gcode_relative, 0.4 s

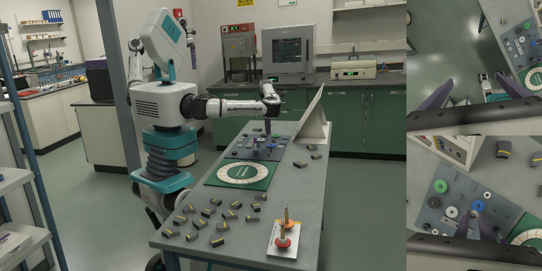R 519 -271 919, 1 0 -100, -75 -66 -1, 25. L 438 243 1277, 0 0 -100, 0 -100 0, 128. Base. Camera -933 -1236 1519, 66 67 -32, 69 -72 -10

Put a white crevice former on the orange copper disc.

T1 G91 G1 X-70.4 Y-88.4 Z17.0 A0.0 B0.0 C0.0 S19.8
